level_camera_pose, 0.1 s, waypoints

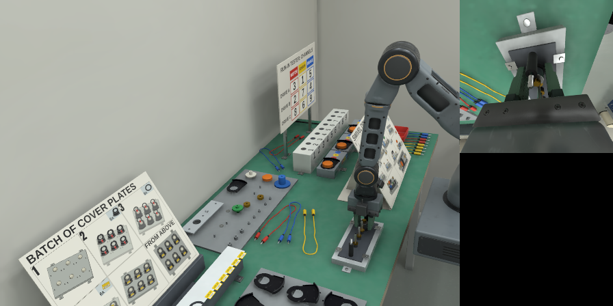R 345 830 1102, 0 100 1, 86 0 -52, 31. Base. Camera 878, -5 44 90, 99 11 0
R586708525500600501586500448031 B500500500

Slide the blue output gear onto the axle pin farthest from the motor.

R586692525499600501585501448031 B499500500
